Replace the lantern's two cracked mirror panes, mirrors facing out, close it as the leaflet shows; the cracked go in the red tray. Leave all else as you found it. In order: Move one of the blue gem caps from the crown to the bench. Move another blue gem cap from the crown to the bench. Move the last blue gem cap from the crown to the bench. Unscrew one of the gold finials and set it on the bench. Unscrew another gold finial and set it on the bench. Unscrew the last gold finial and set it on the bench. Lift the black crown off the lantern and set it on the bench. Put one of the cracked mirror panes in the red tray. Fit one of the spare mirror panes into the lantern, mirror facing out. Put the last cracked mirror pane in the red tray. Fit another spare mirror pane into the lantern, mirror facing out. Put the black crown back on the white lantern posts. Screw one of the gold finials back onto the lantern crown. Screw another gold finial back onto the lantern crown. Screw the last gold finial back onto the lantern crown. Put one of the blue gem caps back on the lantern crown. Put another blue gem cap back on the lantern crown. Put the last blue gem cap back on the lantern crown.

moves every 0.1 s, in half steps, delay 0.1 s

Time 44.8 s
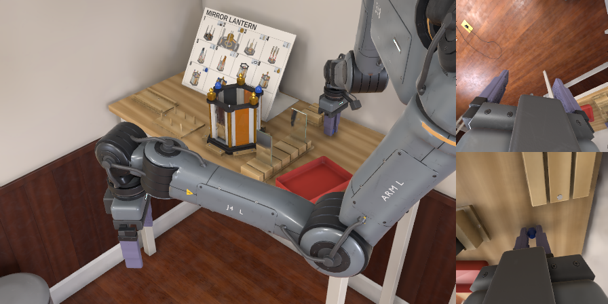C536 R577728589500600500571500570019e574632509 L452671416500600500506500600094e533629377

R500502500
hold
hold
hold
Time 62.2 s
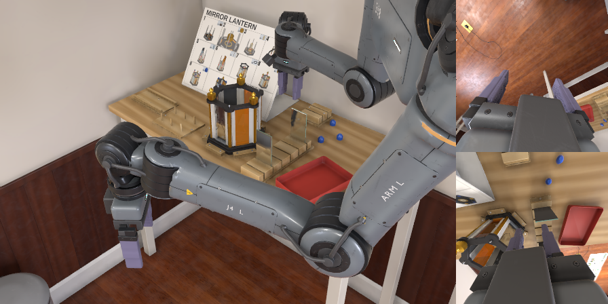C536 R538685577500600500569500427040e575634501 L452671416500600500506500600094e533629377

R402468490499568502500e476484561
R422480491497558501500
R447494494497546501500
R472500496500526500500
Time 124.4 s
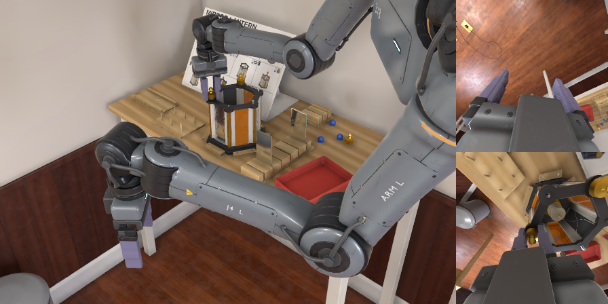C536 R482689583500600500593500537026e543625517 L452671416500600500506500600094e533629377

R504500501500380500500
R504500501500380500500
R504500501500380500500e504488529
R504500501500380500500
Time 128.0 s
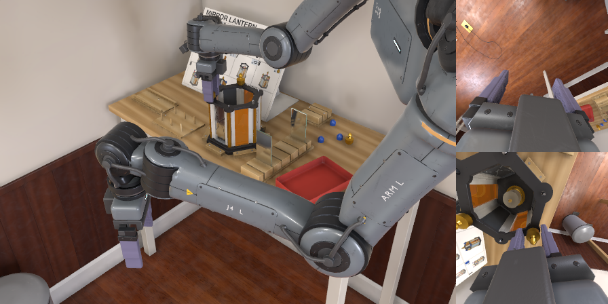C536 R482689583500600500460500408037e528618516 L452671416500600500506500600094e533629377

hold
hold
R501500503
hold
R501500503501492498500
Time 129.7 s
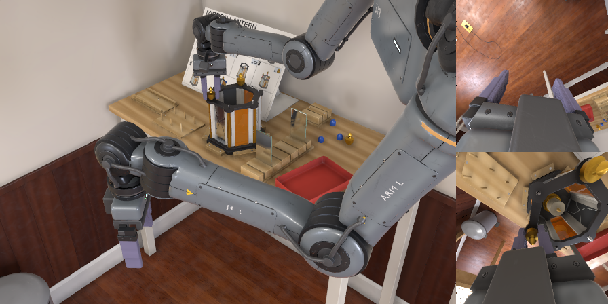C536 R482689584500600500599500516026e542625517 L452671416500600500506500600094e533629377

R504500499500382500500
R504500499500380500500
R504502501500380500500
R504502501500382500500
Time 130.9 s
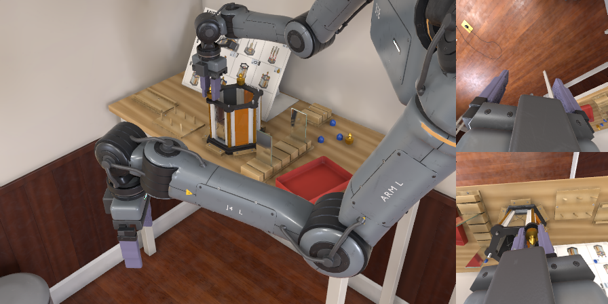C536 R482688583500600500421500561026e544618531 L452671416500600500506500600094e533629377

hold
hold
R506474502501506498500
R513454500501514498500
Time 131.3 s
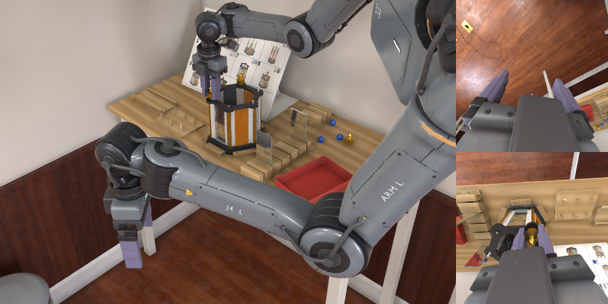C536 R482688583499600500421500561026e544618531 L452671416500600500506500600094e533629377

R540456495503528503500
R570470489506540506500
R595494483506542506500e535554408
R603510484508540507500e555548413
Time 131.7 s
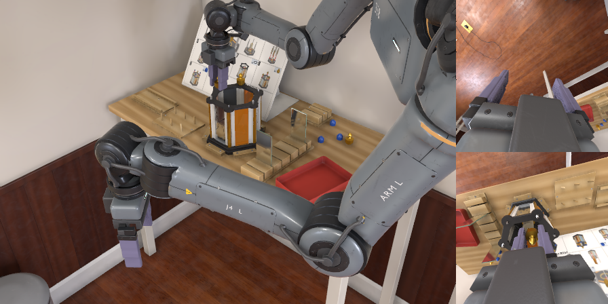C536 R490679583497600503434496575026e544624520 L452671416500600500506500600094e533629377

R605518485509538505500e566540428
R607518487509538505500e567530439
R605518487503536503500e552522444
R603518484498536499500e533514448
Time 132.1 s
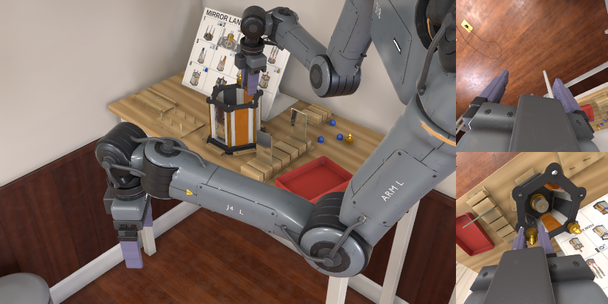C536 R513682579493599510460488591026e557633503 L452671416500600500506500600094e533629377

R602518482495538496500e523510455
R604518482495538496500e517508459
R604518482494536498500e511504464
R602520482494536498500e509502469
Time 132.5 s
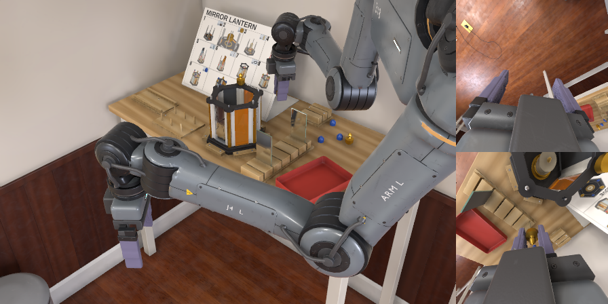C536 R536686576497600509487490599026e563635493 L452671416500600500506500600094e533629377

R600522481492538497500e511502476
R602526483492540497500
R595536483494542500500
R589550483494544500500
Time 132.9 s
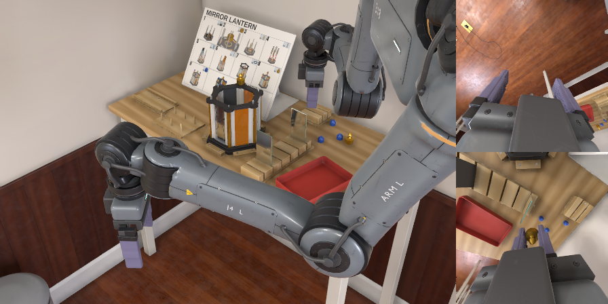C536 R559691572500600504517496599026e565636487 L452671416500600500506500600094e533629377

R578566485494546500500
R564578489497546501500
R545588493499544502500
R530594494500542500500
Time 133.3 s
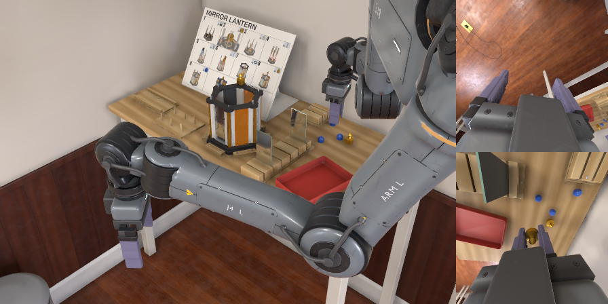C536 R576705569500600500550500587026e578635485 L452671416500600500506500600094e533629377

R514580497501534498500
R504556499502522501500
R500528500502510501500
R498508499
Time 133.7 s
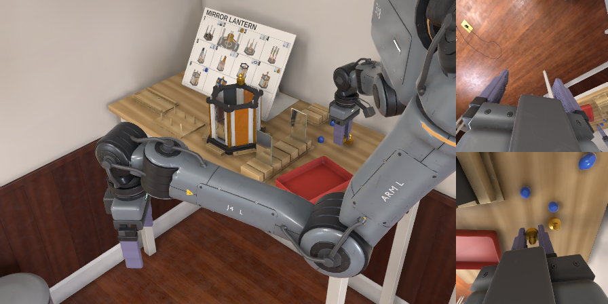C536 R581723568500600500570500571026e587634487 L452671416500600500506500600094e533629377

hold
R498500499500500500500
R500502500
R500510500
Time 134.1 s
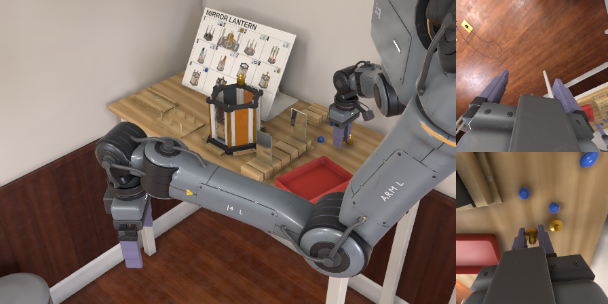C536 R581724568500600500571500570026e587634487 L452671416500600500506500600094e533629377

R499520502
R500526500
R500524500500500500514
R500514500
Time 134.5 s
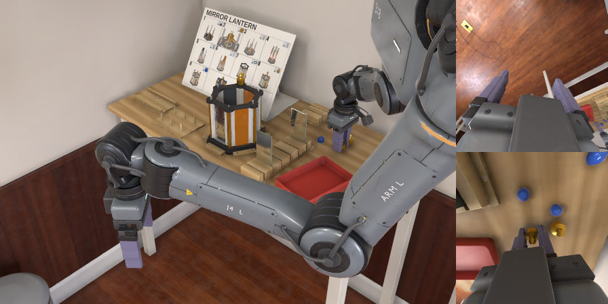C536 R581729568500600500571500570026e588634489 L452671416500600500506500600094e533629377

hold
hold
hold
hold
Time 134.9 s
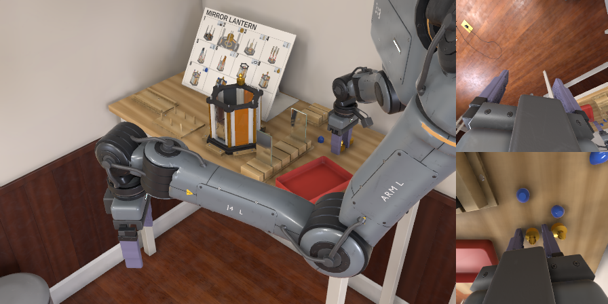C536 R581730568500600500571500570040e589634490 L452671416500600500506500600094e533629377

R500496500
R500476500
R497452501500508500500
R492432505500542500500
R481420510500578500500
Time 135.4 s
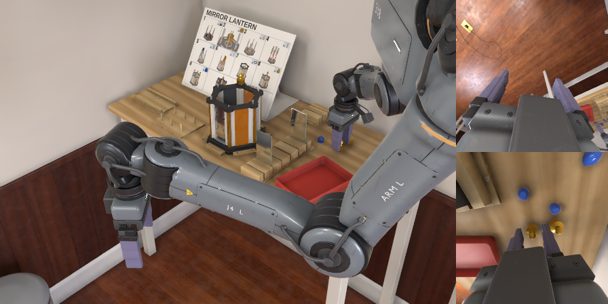C536 R581724568500600500573500569040e587634487 L452671416500600500506500600094e533629377

R464424517500596500500
R448436526500602500500
R432446535500602500500
R419454541500602500500
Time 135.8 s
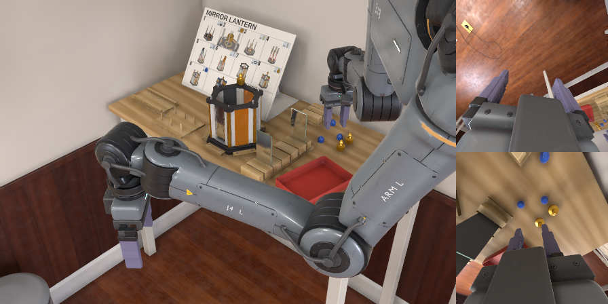C536 R574708571500600500600500508040e574636483 L452671416500600500506500600094e533629377

R416458544498602499500
R416458544498602499500
R416458544500602500500
R414460544500600500500
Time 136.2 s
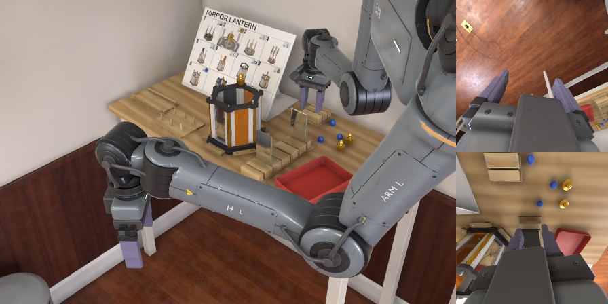C536 R556698581500600499576500435040e570636492 L452671416500600500506500600094e533629377

R414460544500600500500
R416458544501602498500
R416458544500602500500
R416458544500602500500
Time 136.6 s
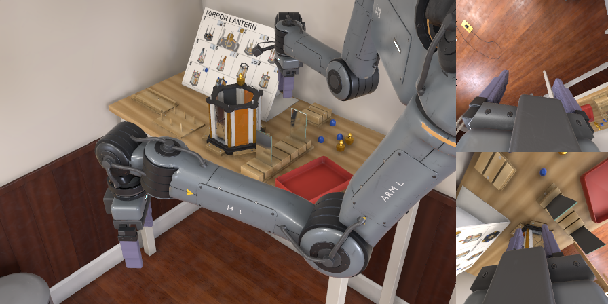C536 R536689590500600500508500400040e565633507 L452671416500600500506500600094e533629377

R416458544500602500500
R417460542500600500500
R419462543500600500500
R424468541503598499500e426446552
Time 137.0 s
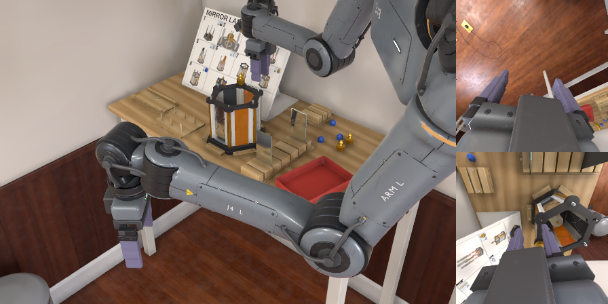C536 R518680600500600499436499423040e553625524 L452671416500600500506500600094e533629377

R447492528503584499500
R474518512500564500500
R489518502500536500500
hold
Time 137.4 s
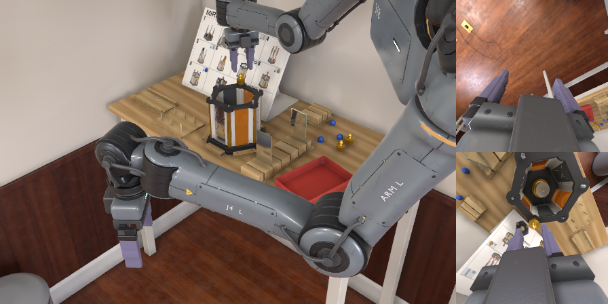C536 R506678606500600500403500477040e538615531 L452671416500600500506500600094e533629377

hold
hold
R500514500
R500526500
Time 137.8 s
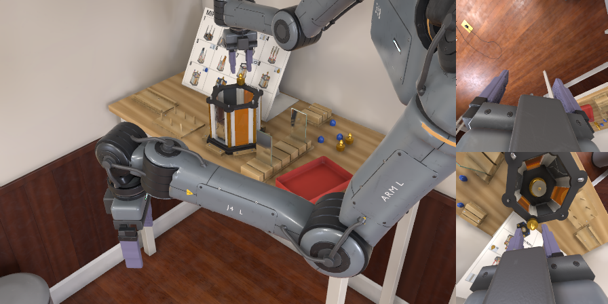C536 R505679606500600500402500482040e537614531 L452671416500600500506500600094e533629377

R500534500
R500536500
R500534500
R498528499500500500460
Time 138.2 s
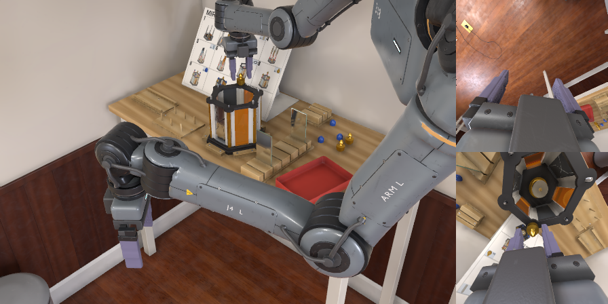C536 R505686606500600500402500482040e534613530 L452671416500600500506500600094e533629377

R498516499
hold
R500500500
hold
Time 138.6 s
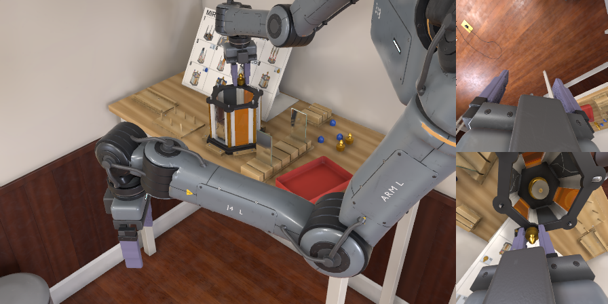C536 R505690606501600500402500482026e533613530 L452671416500600500506500600094e533629377

hold
R500500500499492502500
R500500500499450502500
R500500500500406500500
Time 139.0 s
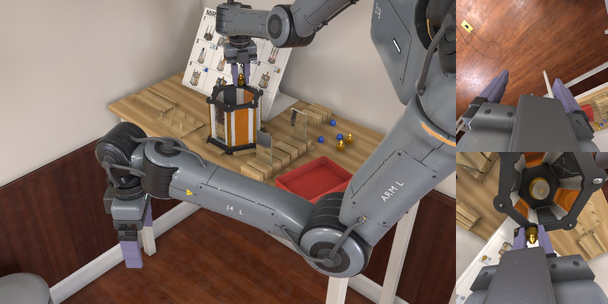C536 R505690606500600500403500474026e533613530 L452671416500600500506500600094e533629377

R502500501500388500500e541530485
R502500501500384500500
R502500501500382500500
R502500501500382500500
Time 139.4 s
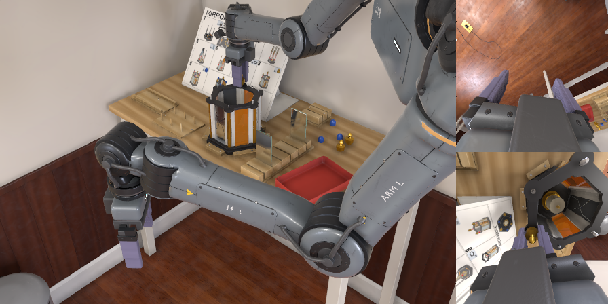C536 R505690606500600500455500411026e541618528 L452671416500600500506500600094e533629377

R502500501500382500500
R502500501500382500500
R502500501500382500500
R502500501500384500500
